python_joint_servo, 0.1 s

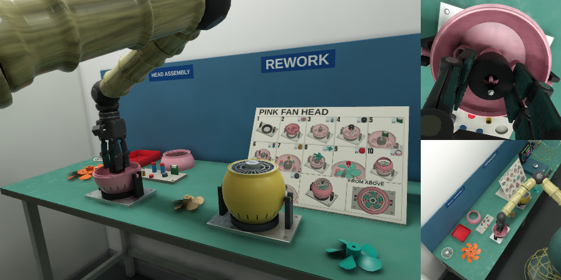R joints 108 12 66 102 105 68 -99, 654 142 118, 0 0 -100, -3 100 0, 48. Torso joints 626. Base. Camera 84 -605 366, 82 53 -21, 53 -85 -7
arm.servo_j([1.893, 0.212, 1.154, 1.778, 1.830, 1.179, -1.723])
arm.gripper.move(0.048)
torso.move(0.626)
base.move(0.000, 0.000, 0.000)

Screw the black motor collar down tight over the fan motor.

arm.servo_j([1.878, 0.208, 1.142, 1.777, 1.812, 1.163, -1.717])
arm.gripper.move(0.035)
